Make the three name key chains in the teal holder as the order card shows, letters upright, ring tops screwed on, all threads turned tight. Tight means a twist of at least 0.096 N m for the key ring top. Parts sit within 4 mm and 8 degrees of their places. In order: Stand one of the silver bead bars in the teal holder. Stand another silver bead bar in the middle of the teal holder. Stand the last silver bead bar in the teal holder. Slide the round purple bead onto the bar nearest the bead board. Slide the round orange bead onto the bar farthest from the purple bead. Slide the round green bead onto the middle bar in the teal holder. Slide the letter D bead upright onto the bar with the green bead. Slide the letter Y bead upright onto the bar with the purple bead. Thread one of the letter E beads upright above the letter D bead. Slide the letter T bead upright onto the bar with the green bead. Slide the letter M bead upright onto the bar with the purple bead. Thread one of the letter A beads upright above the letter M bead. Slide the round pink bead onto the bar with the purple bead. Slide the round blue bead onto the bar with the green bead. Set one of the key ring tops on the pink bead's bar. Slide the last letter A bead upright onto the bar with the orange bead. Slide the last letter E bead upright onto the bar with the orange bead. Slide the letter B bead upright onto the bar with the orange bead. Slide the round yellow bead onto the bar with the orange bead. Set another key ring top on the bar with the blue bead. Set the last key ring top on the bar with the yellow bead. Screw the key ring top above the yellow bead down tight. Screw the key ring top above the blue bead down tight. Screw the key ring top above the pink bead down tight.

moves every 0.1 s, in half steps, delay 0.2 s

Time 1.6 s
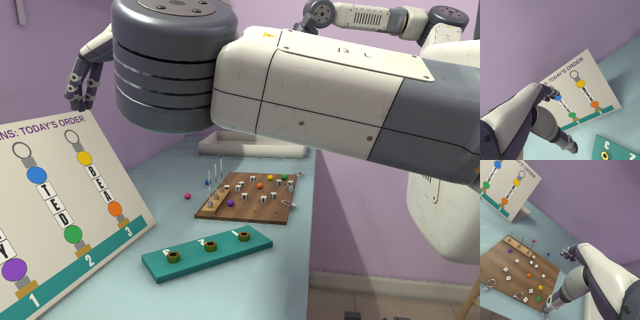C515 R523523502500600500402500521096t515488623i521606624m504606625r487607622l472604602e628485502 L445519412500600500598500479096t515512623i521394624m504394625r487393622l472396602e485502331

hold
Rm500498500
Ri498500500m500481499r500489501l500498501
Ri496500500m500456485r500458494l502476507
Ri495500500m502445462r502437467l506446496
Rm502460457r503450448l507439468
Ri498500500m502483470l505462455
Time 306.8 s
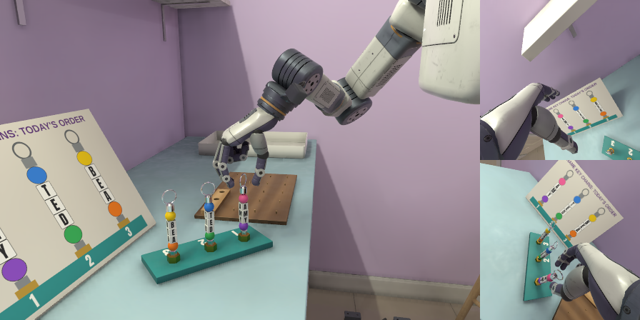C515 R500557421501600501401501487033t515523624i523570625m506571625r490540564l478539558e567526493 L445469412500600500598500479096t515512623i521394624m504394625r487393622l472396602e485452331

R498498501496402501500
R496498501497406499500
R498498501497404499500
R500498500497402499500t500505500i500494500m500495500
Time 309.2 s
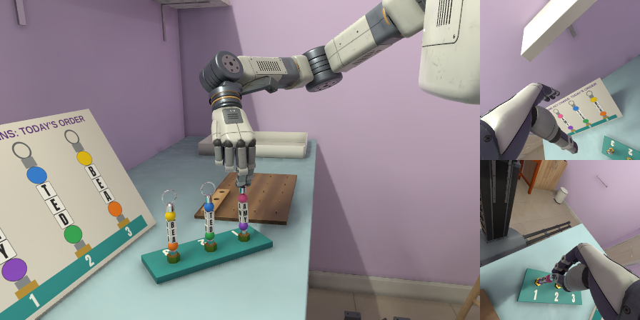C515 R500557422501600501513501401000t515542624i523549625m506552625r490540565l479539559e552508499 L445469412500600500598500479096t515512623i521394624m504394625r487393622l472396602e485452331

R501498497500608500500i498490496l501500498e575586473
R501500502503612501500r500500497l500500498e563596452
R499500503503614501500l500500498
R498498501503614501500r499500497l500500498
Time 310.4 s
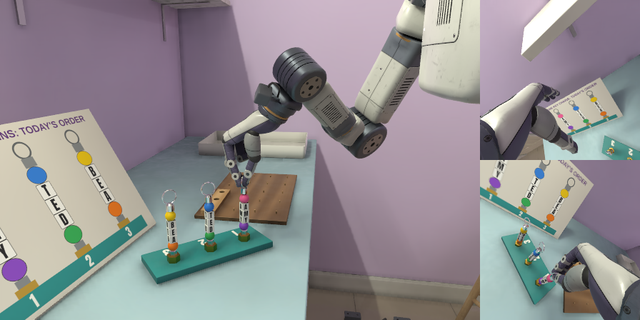C515 R499557421500600499414500551000t515543623i523549625m506551625r490541557l478541552e569545468 L445469412500600500598500479096t515512623i521394624m504394625r487393622l472396602e485452331

hold
hold
R501498497
R501498497
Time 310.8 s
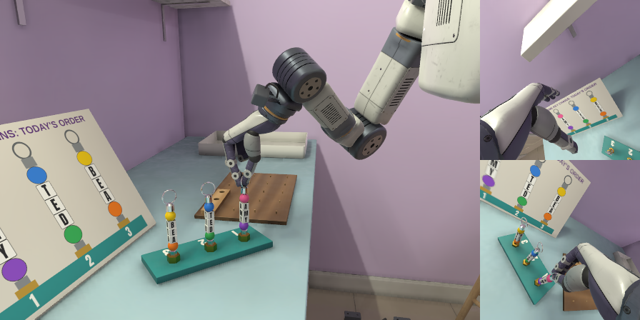C515 R499557422500600500415500553000t515543623i523549625m506551625r490543556l478542551e568545467 L445469412500600500598500479096t515512623i521394624m504394625r487393622l472396602e485452331

hold
hold
R500498500499496498500t502509497i499495498m500495497
R502498499499492498500t500499500i500499500m500499500
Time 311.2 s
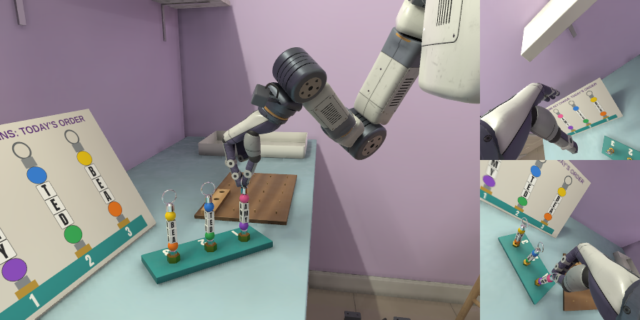C515 R499557421500600500415500553000t515543623i523549625m506551625r490543556l478542551e568545467 L445469412500600500598500479096t515512623i521394624m504394625r487393622l472396602e485452331

R502500499500486500500t500498500i500502500m500502500
R500500500500476500500t500496500i501507501m500504500
R501500502500454500500t500490500i500513499m500512500r500499502l500499501
R500500500500430500500t500483500i501520500m500519500r500497503l500499504e517462577
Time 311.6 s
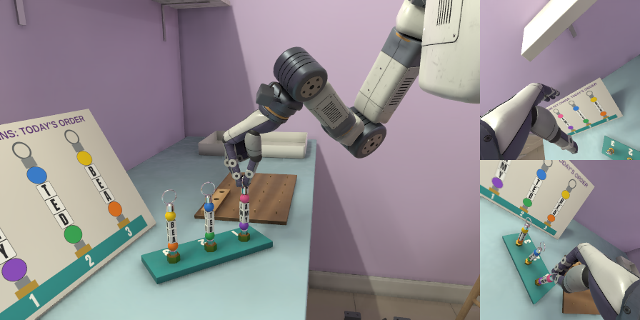C515 R500557421500600500411500545000t515540624i523550625m506552625r490543556l478542551e569544468 L445469412500600500598500479096t515512623i521394624m504394625r487393622l472396602e485452331

R501500502499412498500t500486500i500516499m500515500r500498506l500499503
R501500502497400499500r500499504l501499505
R500498500498394501500t500498501i500504500
R500500500498390501500r500500502l501499504
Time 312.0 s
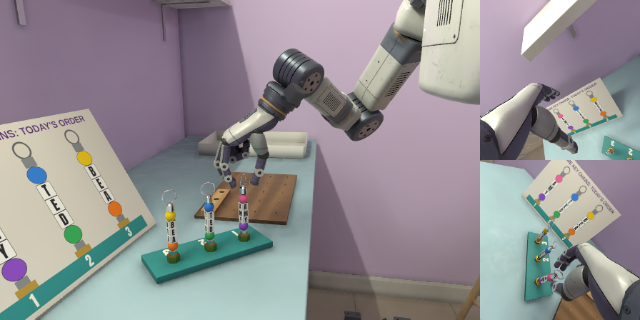C515 R500557421501600501400501493030t515524624i524569626m506570625r490540560l478540554e572537483 L445469412500600500598500479096t515512623i521394624m504394625r487393622l472396602e485452331

R498500501497390499500r500500502
R497498503496392499500r500500502
R499498503496394499500r500500502l500500501
R498500501497394499500t500505500i500496500m500497501r500500503
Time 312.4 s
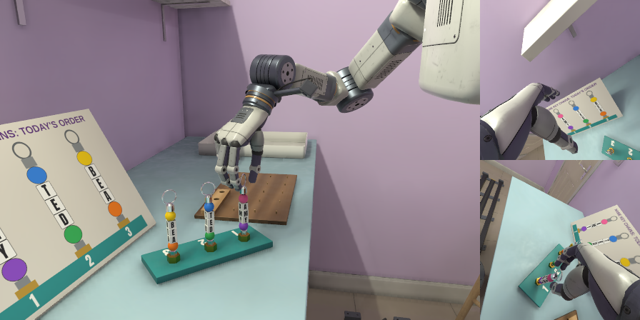C515 R500557421501600502436502423033t515523625i524571626m506571625r490540563l479539559e570522498 L445469412500600500598500479096t515512623i521394624m504394625r487393622l472396602e485452331

R499500498497392499500t500507500i500494500m500491501r500500502
R499500498497390499500i500494500m500495500
R499500498497390499500t500505500i500494500m500494500
R499500498499396498500t501505499i499497500m500497499
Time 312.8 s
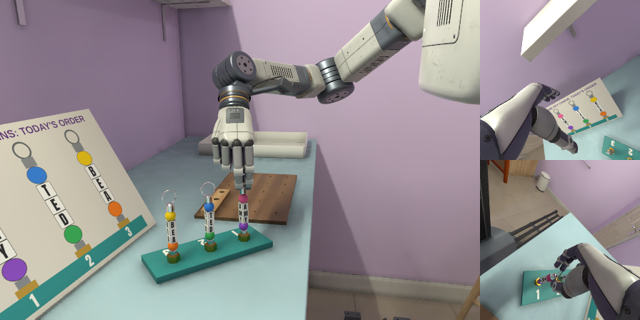C515 R500557422500600500510500401023t515528625i524566626m506565626r490540566l479539560e558516497 L445469412500600500598500479096t515512623i521394624m504394625r487393622l472396602e485452331

R500498500500410500500t500502500i500497500
R500498500500428500500t500503500i500496500m500496500
R500500500502450499500t500504500i500494500m500495500
R500500500502468499500t500505500i500494500m500495500e475488484
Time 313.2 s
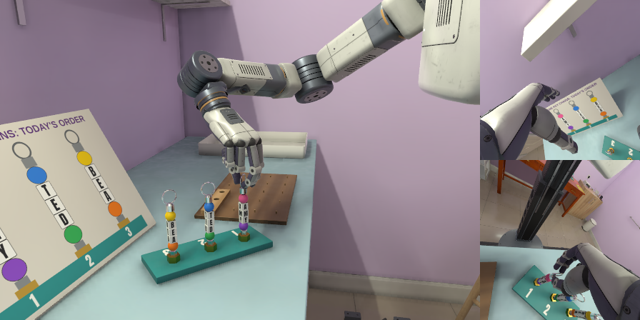C515 R500557421500600499572500431014t515533624i524562626m506562625r490540566l479539560e542514487 L445469412500600500598500479096t515512623i521394624m504394625r487393622l472396602e485452331

R500500500502484499500t500505500i500494500m500495500e484482497
Rt500505500i500494500m500495500
R500500500500502500500t500505500i500495500m500495500e498490505
R501500502500506500500t500503499i499497499m500498499
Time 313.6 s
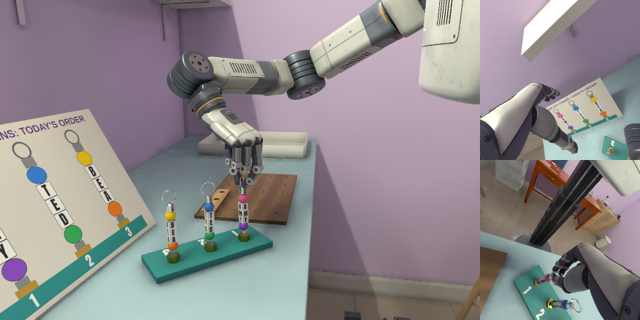C515 R500557421500600500585500447002t515538625i524555626m506555625r490540566l479539560e536511484 L445469412500600500598500479096t515512623i521394624m504394625r487393622l472396602e485452331

R501500502500530500500t501510497i498494498m500495498r500500499l500500499
R500500500500564500500t502517493i498491496m499492496r500500497l501500497
R500500500500590500500t503521491i497489495m499489494
R501500502500604500500r500500497e580520550
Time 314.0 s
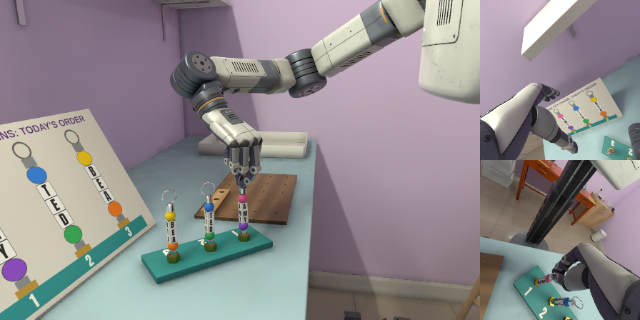C515 R500557421500600500575500434000t515542624i523550626m506553625r490540565l479539559e538511486 L445469412500600500598500479096t515512623i521394624m504394625r487393622l472396602e485452331

R501500502500612500500t503519492i497490496r500500497l501500497
R501498502500612500500
R500498500501610502500m499491496r500500497
R501500497501606502500r500500497l500500498e573520518
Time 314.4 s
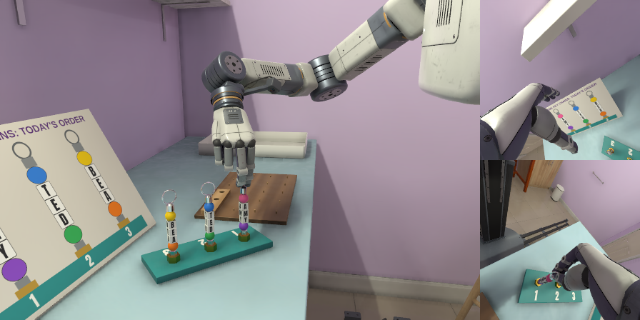C515 R500557421501600501508501400000t514544624i523550625m507552625r490540561l479539555e553514496 L445469412500600500598500479096t515512623i521394624m504394625r487393622l472396602e485452331

R502498499499606503500l500500498e569548492
R500498500501606502500m498490495r500501498l500501498
R500500500503608501500e534562460
R499500498501612502500
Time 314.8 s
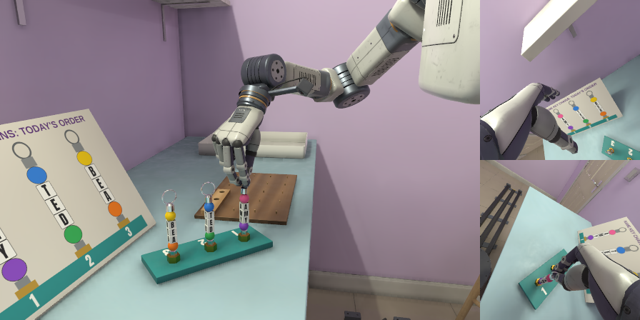C515 R500557421501600500435501424000t514544624i523550625m507552625r491540558l479539553e569519499 L445469412500600500598500479096t515512623i521394624m504394625r487393622l472396602e485452331

R499498498501614502500r499501499l500501499
R500498500502614499500t503519491
R500498500502606499500m501491495
R501498497502596499500t503518492r500501499
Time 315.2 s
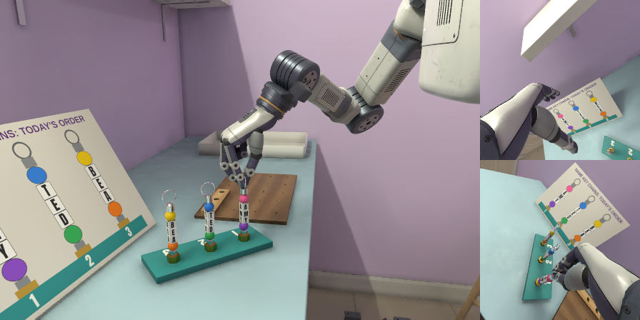C515 R500557421500600499400500495000t514544624i523550625m505552625r490541557l479541552e573533488 L445469412500600500598500479096t515512623i521394624m504394625r487393622l472396602e485452331

R501500497504566499500t501509497i499495498m500496498
R501500497504526499500t500499500i500501500m499500500r500499500
R502500499502496499500t500498500i500503500m499502500r500499501
R501500502500482500500t500496500i500504500m499504500
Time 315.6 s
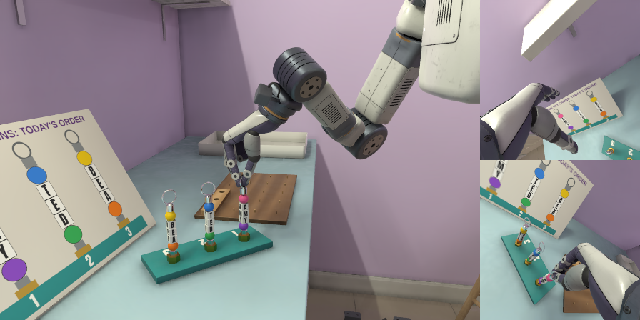C515 R499557421500600500414500551000t514543624i523550625m506552625r490542556l479541551e569545468 L445469412500600500598500479096t515512623i521394624m504394625r487393622l472396602e485452331

R501500502499464498500t500488500i501512500m499512500r500500502l500499501e507482544
R500500500500440500500t501481501i500515501m500517500l500499503
R500500500500418500500t501485501i500516500r500499506
R500500500500406500500m501507500r500499504l501499506
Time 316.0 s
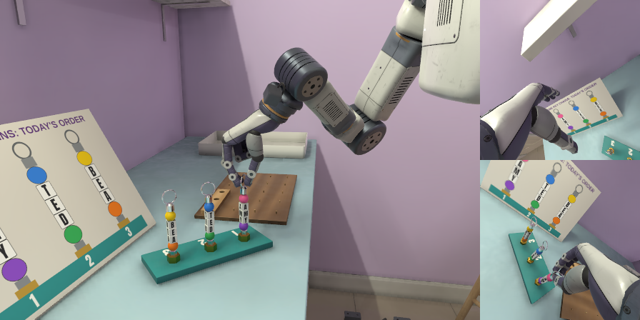C515 R500557421501600500405501532010t514535624i523558625m505561625r490541558l478540552e570543472 L445469412500600500598500479096t515512623i521394624m504394625r487393622l472396602e485452331

R500498500498396501500
R500498500497390499500m501500500r500500502
R499498503497388499500r500500502l500500502
R498498501496392499500r500500502
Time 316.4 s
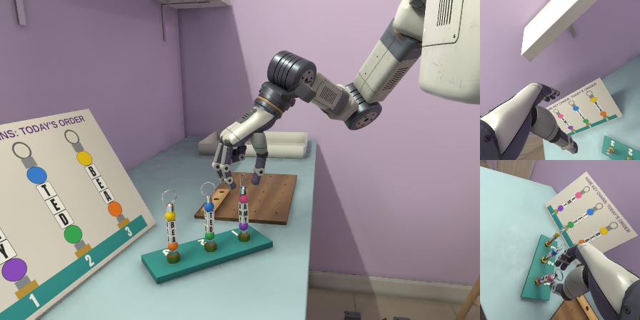C515 R500557421501600501407501462033t515523625i523571625m506571625r490540563l479539558e573531490 L445469412500600500598500479096t515512623i521394624m504394625r487393622l472396602e485452331

R498498501496394499500r500500502
R498500501496394499500
R500500500497392499500t500506500i500495500m500495500
R499500498498390501500
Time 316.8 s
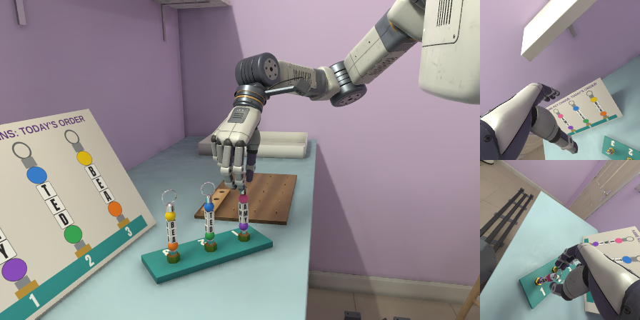C515 R500557422501600501463501407033t515523625i523571625m506571625r490540565l479539559e567518499 L445469412500600500598500479096t515512623i521394624m504394625r487393622l472396602e485452331

R499498498498390501500t500506500i500495500m500495500
R499498498499392498500t500505500i500495500m500495500
R499498498499402498500t500502500i500497500m500498500
R499500498499422498500t500506498i500497499m500497499
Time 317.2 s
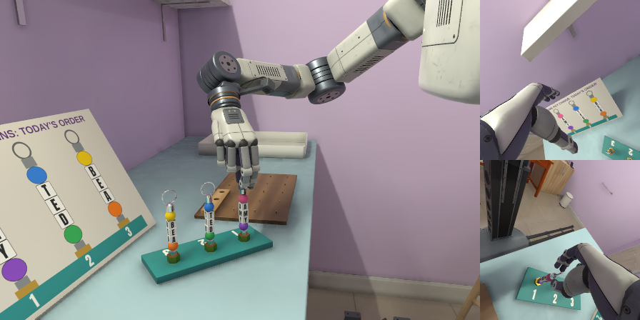C515 R500557422500600500541500409022t515529625i523566625m506565625r490540566l479539559e552516494 L445469412500600500598500479096t515512623i521394624m504394625r487393622l472396602e485452331

R502500499499440498500t500504500i500496500m500496500
R502500499502462499500t500504500i500496500m500495500
R500500500502478499500i500496500m500496500e482486492
Rt500504500i500495500m500495500
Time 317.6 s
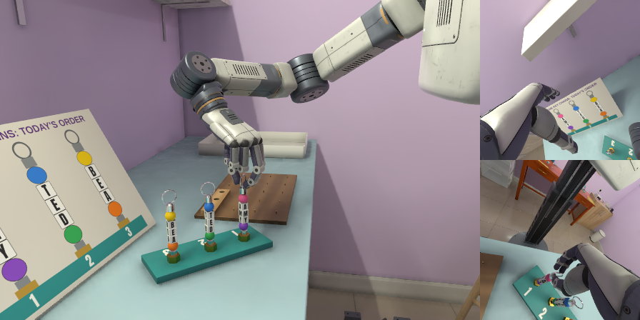C515 R500557421501600499579499439013t515534624i523562625m506562625r490540566l479539559e539514485 L445469412500600500598500479096t515512623i521394624m504394625r487393622l472396602e485452331

R500500500500498500500t500504500i500496500m500495500
Rt500504500i500495500m500495500
Rt500504500i500495500m500495500
Rt500504500i500495500
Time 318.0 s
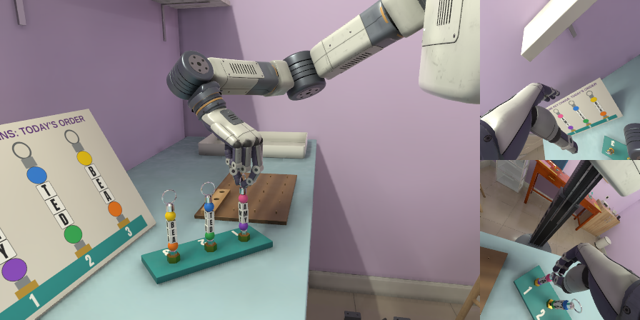C515 R500557421501600500585499447002t515538624i523556625m506555625r490540566l479539559e537512483 L445469412500600500598500479096t515512623i521394624m504394625r487393622l472396602e485452331

Rt500507497i499497498m500496498
R498502501t501515494i499494497m499493496r500500498l500500497
Rt502520491i498492496m499490494r500500497
Rr500500497l501500497
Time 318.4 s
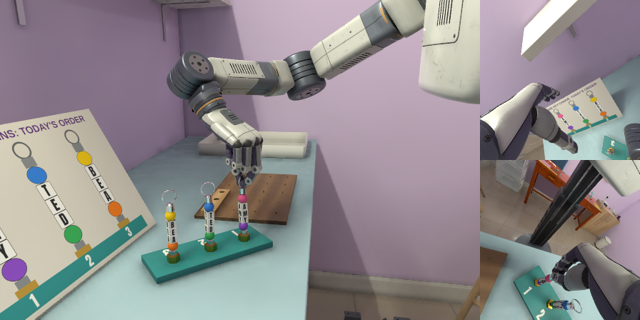C515 R500557421501600500585499447000t515542624i523551625m507552625r490540566l479539559e537512483 L445469412500600500598500479096t515512623i521394624m504394625r487393622l472396602e485452331

Rr500500497l501501498
Rr500500497l501501498
R500498500500504500500r500500497l500500498
R500500500500532500500r500500497l500500498
R500500500501568502500l500500498
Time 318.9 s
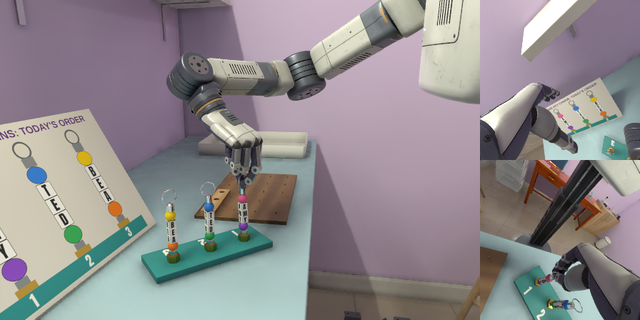C515 R500557421501600500585499447000t515544623i523551625m507551625r490540561l479540555e537512483 L445469412500600500598500479096t515512623i521394624m504394625r487393622l472396602e485452331

R501500502501592502500r500501498l500501498
R501500504500604500500t502518492
R501500502500612500500r500501499l500501499
R501500502501614502500r499501499l500501499e585498552
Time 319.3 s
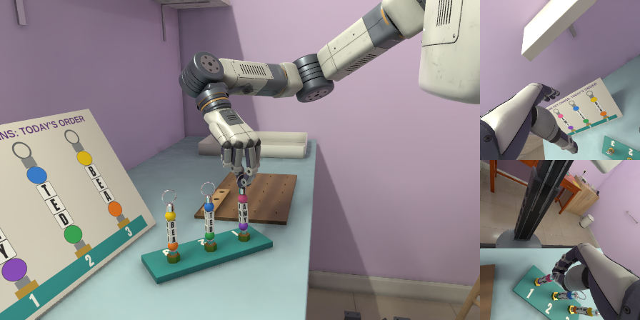C515 R499557421501600500556500417000t515544623i523551625m507551625r490540558l479540553e545514490 L445469412500600500598500479096t515512623i521394624m504394625r487393622l472396602e485452331

R500498500501612502500
R500498500500608500500r500501499e572522517
R502500499500608500500r500501499e572560482
R502500499501612502500r500502499e561572463
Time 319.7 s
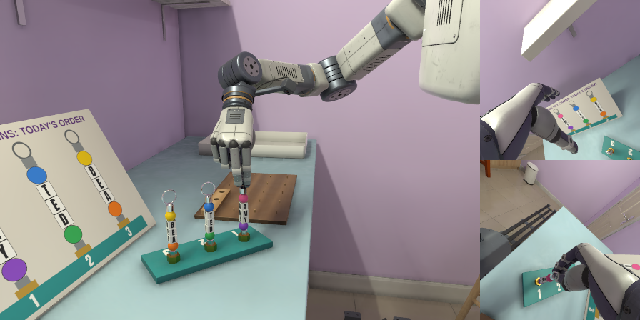C515 R499557422501600501477501403000t515544623i523551625m507551625r490541557l478542551e562515500 L445469412500600500598500479096t515512623i521394624m504394625r487393622l472396602e485452331

R500500500501612502500
R500500500503614501500
R500498500503614501500
R500498500503612501500
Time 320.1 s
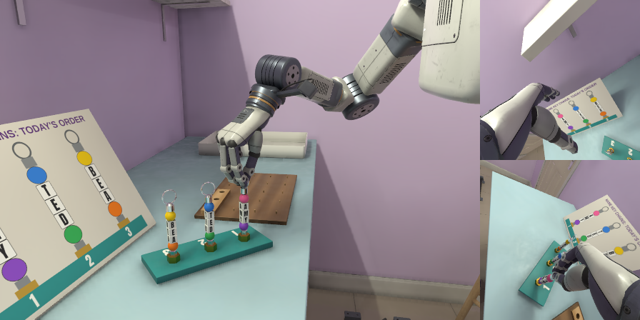C515 R500557422501600500419501441000t515544623i523551625m507551625r490543556l478542551e574528494 L445469412500600500598500479096t515512623i521394624m504394625r487393622l472396602e485452331

R499500498502604499500
R501498497504594499500t502515494i498493497m498492496
R501500497504558499500t501506498i499497499m499497499
R501500497502518499500t500499500i500501500m500501500
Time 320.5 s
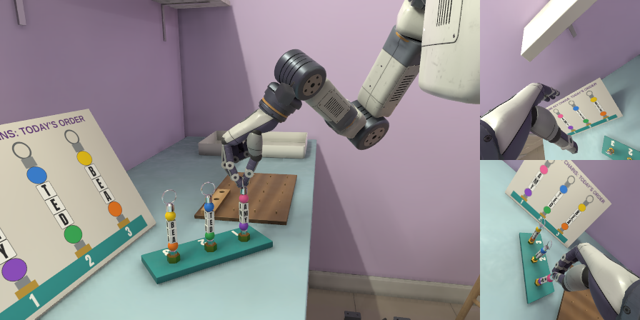C515 R499557422500600499404501528000t515544623i523551625m507551625r490543556l478542551e572543474 L445469412500600500598500479096t515512623i521394624m504394625r487393622l472396602e485452331

R503500501502492499500t500497500i500503500m501503500
R503500501502480499500t500496500i500505500m501505500
R500500500500458500500t500486501i502515501m501515500r500499504l500499501
R498500501499434498500t500484501i501516501m500516500l500498505
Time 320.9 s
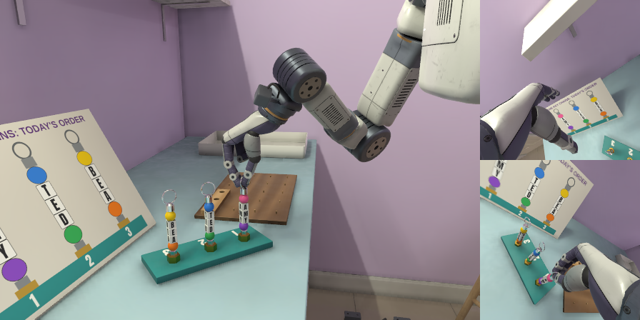C515 R500557421500600500412500548000t515542623i523553625m507553625r490543556l478542551e570546466 L445469412500600500598500479096t515512623i521394624m504394625r487393622l472396602e485452331

R498500501500416500500t500486500m499512500r500498507l500499504e519450593
R501500502498404501500l500499503
R503500501497394499500t500497500r500500503l500500502
R500498500497390499500r500500502
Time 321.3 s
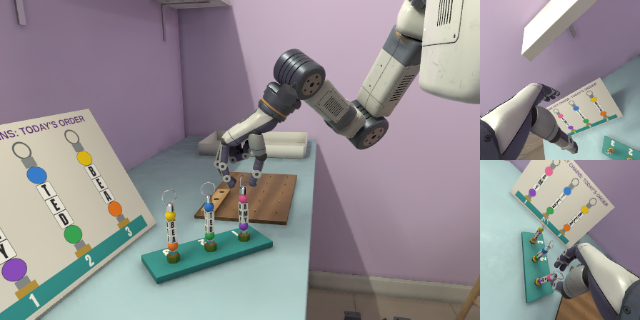C515 R499557421501600501400501506027t515526624i524569626m507569625r490541561l478540555e573539480 L445469412500600500598500479096t515512623i521394624m504394625r487393622l472396602e485452331

R498498501496392501500r500500502l501500502
R498498501496392501500t500499500i500501500
R498498501497392499500l500500502e452462513
R498498501497388499500t500502500i500496500m500498500r500499501l500499502
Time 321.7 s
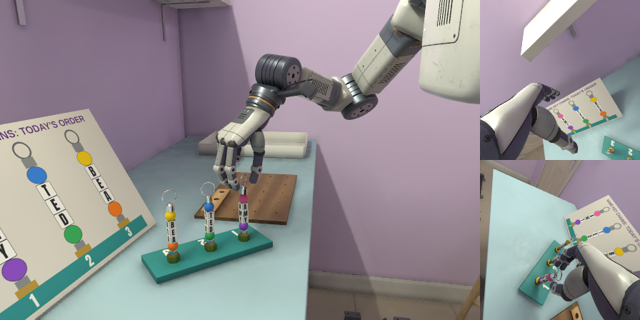C515 R500557421501600501426501433032t515523624i524570626m507570625r490541565l478540557e572524497 L445469412500600500598500479096t515512623i521394624m504394625r487393622l472396602e485452331

R499500498497388499500t500505500i500494500m500495500
R499500498497388499500i500494499
R499498498497390499500t500504500i500494499m500495500
R499498498497394499500t500504500i500496500m500495500
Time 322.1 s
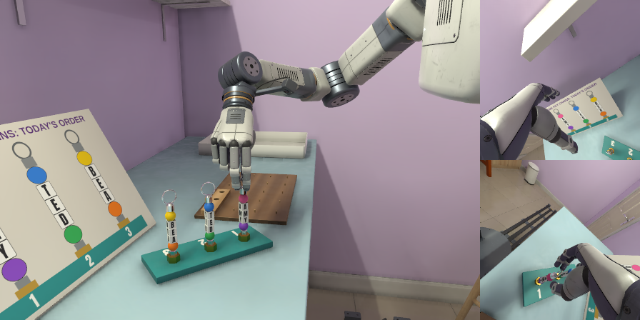C515 R500557422500600501497501400028t515525624i524567626m507568625r490540566l478539559e559518496 L445469412500600500598500479096t515512623i521394624m504394625r487393622l472396602e485452331

R500500500499408498500
R500500500502426499500t500504500i500497500m500495500
R502498499500448500500t500504500i500495500m500495500e460484476
R502498499500466500500t500504500i500495500m500495500e471478489
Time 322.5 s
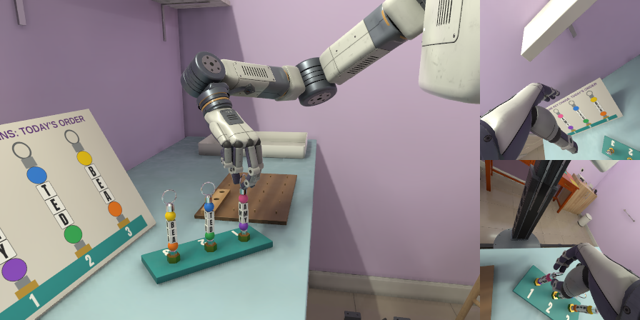C515 R499557422500600499567499425017t515530624i524562625m507562625r490540566l478539560e543516487 L445469412500600500598500479096t515512623i521394624m504394625r487393622l472396602e485452331

R500500500502484499500t500504500i500495500m500495500
Rt500504500i500494500m500495500
Rt500504500i500495500m500495500
R500500500500502500500t500504500i499496500m500496500
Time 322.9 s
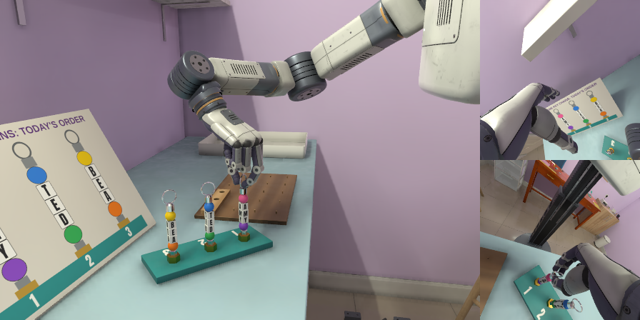C515 R500557422500600500585500447007t515534624i524556626m507556625r490540566l478539560e537512483 L445469412500600500598500479096t515512623i521394624m504394625r487393622l472396602e485452331

R500500500500528500500t500504500e515498518
R500500500500562500500t500504500
R501500502500588500500t500501499i500498499m500498499
R501500504500604500500t501509497i499494498m499494497r500501498l501501499e582524549
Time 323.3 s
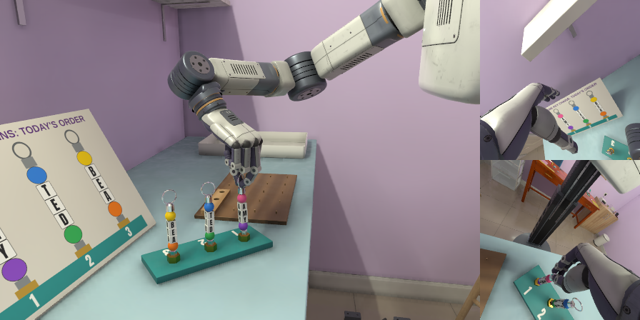C515 R499557421500600500580500440000t515539624i524551626m507552626r490540566l478539560e538512485 L445469412500600500598500479096t515512623i521394624m504394625r487393622l472396602e485452331

R501500502500610500500t502516493i498491496m499490494r500500497l501500497
R500500500501612502500t503520492i497490496m498488494r500500497l501500497
R500500500501610502500m498490495r500500497l501500497
R500498500499610503500m499490495r500500497l501500497
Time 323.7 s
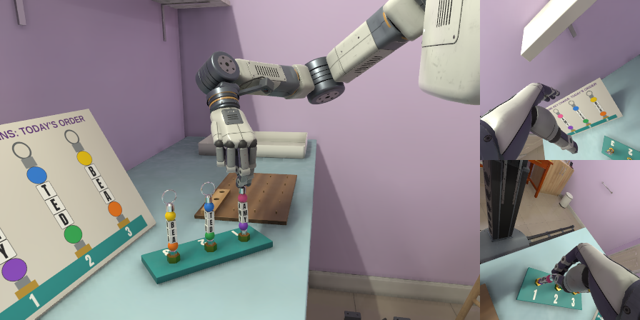C515 R500557422501600501521500402000t515541624i524548625m507551625r490540565l479539558e553516494 L445469412500600500598500479096t515512623i521394624m504394625r487393622l472396602e485452331

R502498499499608503500r500500497e573544495
R502498499501610502500r500500497l500500498e562568467
R501500502500614500500r500500497l500500498
R498500501503614501500
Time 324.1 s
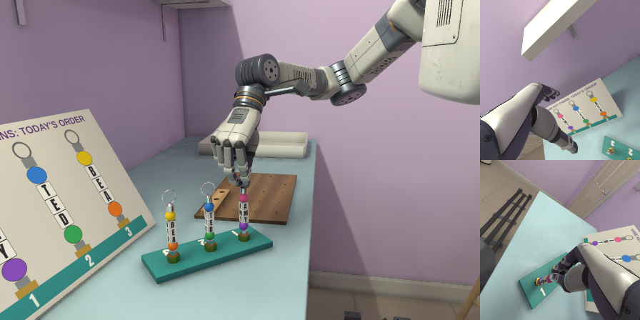C515 R500557421501600500444501417000t515542623i523549625m506549625r490540561l480539555e569520499 L445469412500600500598500479096t515512623i521394624m504394625r487393622l472396602e485452331

R500500500503614501500r500501498l500501498
R500498500503614501500
R500498500502608499500
R502498499502598499500
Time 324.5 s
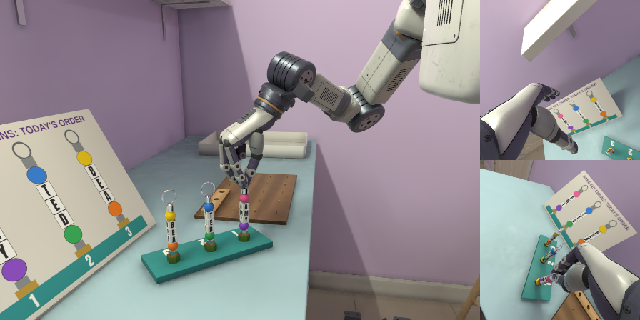C515 R499557421501600500403501474000t515542623i523549625m507549625r491540558l479539553e575535486 L445469412500600500598500479096t515512623i521394624m504394625r487393622l472396602e485452331

R502500499504566499500t501508497i499496498m499496498
Rt500499500i500501500m500501500
R500500500502496499500t500498500i500502500m500502500
R502500499500482500500t500496500i500505500m500504500
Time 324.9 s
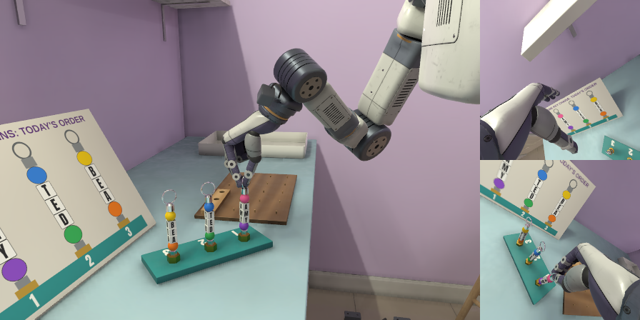C515 R499557422500600499411500546000t515542623i523549625m507549625r491541557l479540552e571546466 L445469412500600500598500479096t515512623i521394624m504394625r487393622l472396602e485452331

R503500501499462498500t500488500i501515501m500514500r500500502l500499502
R500500500499440498500t500482500i501518500m500520500r500499504l500499503
R498500501500420500500t500487501i500515500m500515500e519454589
R500500500498406501500r499500505l500500505
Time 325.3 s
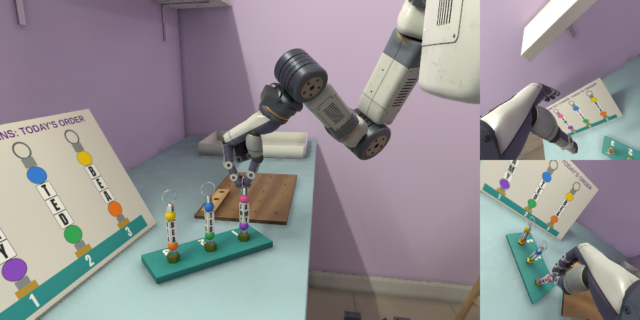C515 R500557421501600500407501537004t515536624i524555625m506556625r491541558l479540552e571545470 L445469412500600500598500479096t515512623i521394624m504394625r487393622l472396602e485452331

R501500502498394501500
R501498502498390501500i500501500r500501503
R501498502497390499500r500500502l500500502
R498498501497392499500r500500502
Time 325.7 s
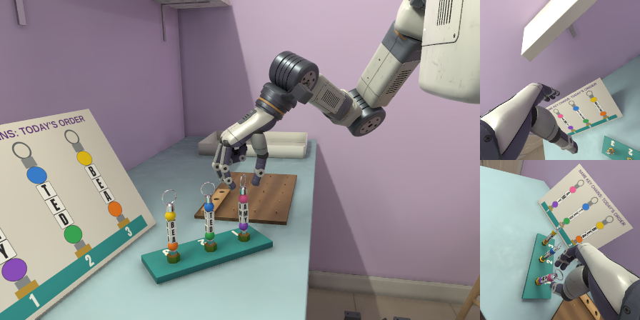C515 R500558421501600501404501472032t515523625i524570625m506571625r490540563l479539557e574533488 L445469412500600500598500479096t515512623i521394624m504394625r487393622l472396602e485452331

R498498501496392499500
R498500501496392499500e443478495
R498500501497390499500t500506500i500495500m500496500
R499498498497388499500
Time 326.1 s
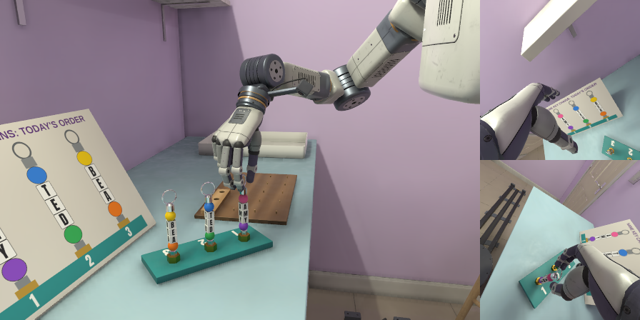C515 R500557422501600501455502411033t515523625i524570625m506571625r490540566l478539559e567519499 L445469412500600500598500479096t515512623i521394624m504394625r487393622l472396602e485452331

R499498498497388499500t500506500i500495500m500495500
R499500498497392499500t500505500i500495500m500495500
R499500498500404500500i500496500m500495500
R499498498500422500500t500502499i500499500m500499500
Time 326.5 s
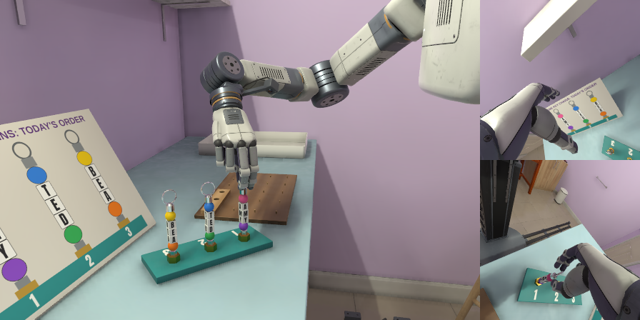C515 R500557422500600500533500406023t515529625i524566625m506567625r490540566l478539559e552517492 L445469412500600500598500479096t515512623i521394624m504394625r487393622l472396602e485452331

R502498499502444499500t501508498i499496499m500497499r500500499l501500499e458484473
R502500499502462499500t500504500i500495500m500495500r500499500l501500500e468476488
R500500500500480500500m500496500r500500501
R499500503499492498500t499501501i500496501m500496501r500500501
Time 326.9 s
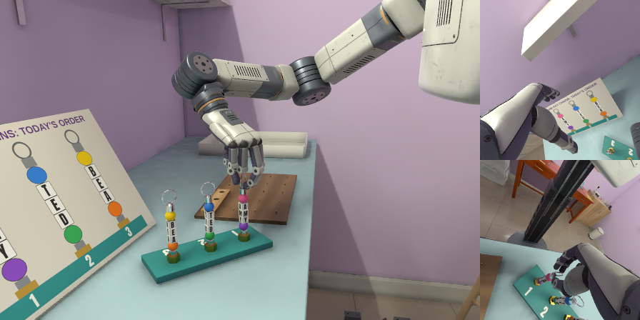C515 R500557421500600500580500439014t515533624i524562625m506563625r490540566l479539559e539515484 L445469412500600500598500479096t515512623i521394624m504394625r487393622l472396602e485452331

Rt500503500i500495500m500496500e496492501
Rt500505500i500494500m500495500
Rt500505500i500495500m500495500
Rt500504500m500495500
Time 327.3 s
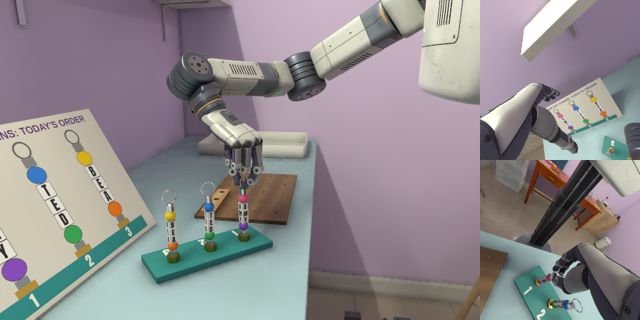C515 R500557422501600500585499447004t515537624i524556626m506557625r490540566l479539559e537512483 L445469412500600500598500479096t515512623i521394624m504394625r487393622l472396602e485452331

Rt500506498i499495498m500497499r500500499
R500500500500502500500t501514494i498491496m499494496r500500497l500500498
R500500500500530500500t503521491i497489495m499491494
R500500500501564502500m499491495r500500497l501500497
